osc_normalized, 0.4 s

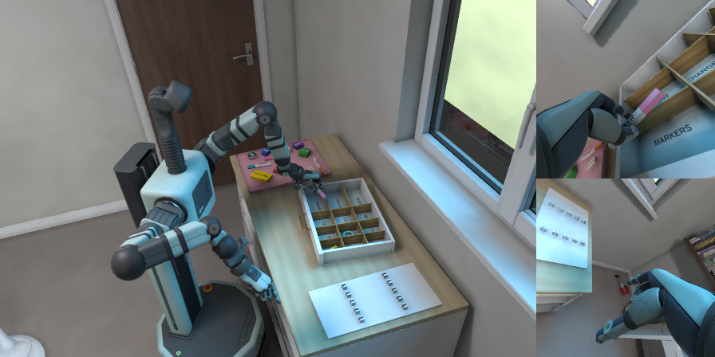R 441 -332 992, 1 0 -100, 97 -25 1, 61, tips 13 -11 103, 12 90 104, 5 37 62, -8 34 55. L 482 374 836, 23 9 -97, -78 -58 -24, 6, tips 14 -26 105, 13 -53 106, 6 -38 54, -8 -35 48. Base. Camera 742 -1071 2025, -25 76 -60, 96 25 -9

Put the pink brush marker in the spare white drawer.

[0.000, 0.000, 0.000, 0.000, 0.000, 0.000, -0.51, 0.000, 0.000, 0.000, 0.000, 0.000, 0.000, 0.000, 0.000, 0.000, 0.000, 0.000, 0.000, 0.013, -0.028, -0.066, 0.010, 0.011, 0.014, 1.00, 0.000, 0.000, 0.000, 0.000, 0.000, 0.000, 0.000, 0.000, 0.000, 0.000, 0.000, 0.000, 0.000, 0.000, 0.000]
